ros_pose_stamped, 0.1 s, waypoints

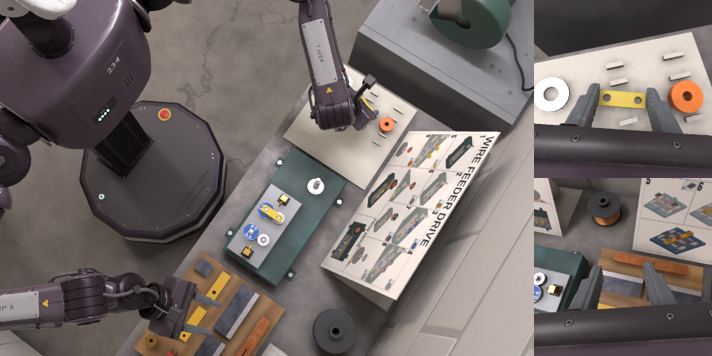R 543 -251 218, 69 21 -70, 30 -95 0, 47. L 548 398 26, 19 58 -79, 95 -31 0, 53. Base. Camera 633 -167 1401, -13 18 -97, 82 57 0
right_pose: {position: {x: 0.5425, y: -0.2506, z: 0.2183}, orientation: {x: -0.910, y: -0.139, z: -0.386, w: 0.057}}
right_gripper: {position: 0.0468}
left_pose: {position: {x: 0.5484, y: 0.3980, z: 0.0264}, orientation: {x: -0.765, y: -0.558, z: -0.261, w: 0.188}}
left_gripper: {position: 0.0533}
base: {forward: 0.0000, left: 0.0000, turn_left: 0.000}

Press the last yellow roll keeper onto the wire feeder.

right_pose: {position: {x: 0.5427, y: -0.2506, z: 0.2182}, orientation: {x: -0.910, y: -0.139, z: -0.386, w: 0.057}}
left_pose: {position: {x: 0.5491, y: 0.3937, z: 0.0535}, orientation: {x: -0.768, y: -0.553, z: -0.263, w: 0.189}}
left_gripper: {position: 0.0409}
base: {forward: 0.0002, left: -0.0002, turn_left: 0.000}
